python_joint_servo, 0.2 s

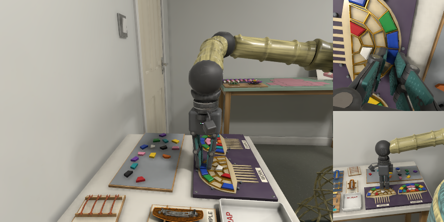R joints 100 6 78 92 100 80 5, 670 224 38, 0 0 -100, 98 -19 0, 17. Torso joints 522. Camera 689 742 338, 16 -94 -29, -99 -15 -4
arm.servo_j([1.742, 0.107, 1.370, 1.605, 1.737, 1.388, 0.081])
arm.gripper.move(0.017)
torso.move(0.522)

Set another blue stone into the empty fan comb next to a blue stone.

arm.gripper.move(0.032)
